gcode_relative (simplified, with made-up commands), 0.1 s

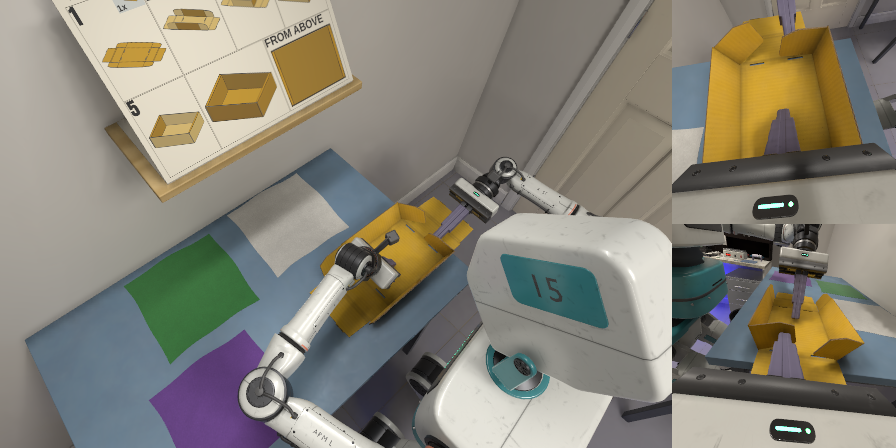R 355 -279 44, 9 93 -34, 100 -9 0, 0. L 399 -137 19, -5 -58 -81, -100 9 -1, 0. Base. Camera 183 332 969, 36 -41 -84, -73 -69 2

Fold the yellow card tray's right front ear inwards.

T1 G91 G1 X-0.3 Y7.1 Z0.0
